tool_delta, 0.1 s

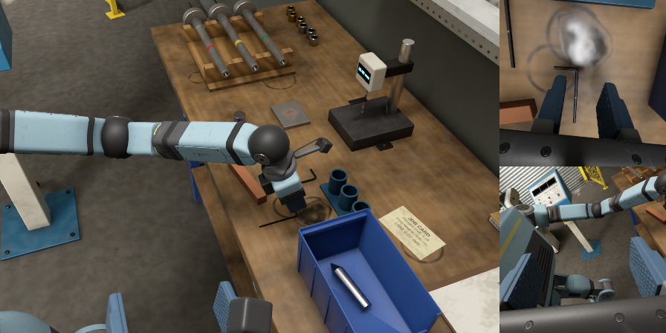R -77 401 215, -35 13 93, 90 31 30, 94. L 86 741 655, 32 94 8, 23 0 -97, 36. Camera 816, -1 70 71, 100 1 0

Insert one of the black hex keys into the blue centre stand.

R500500500 L493496521503501491500
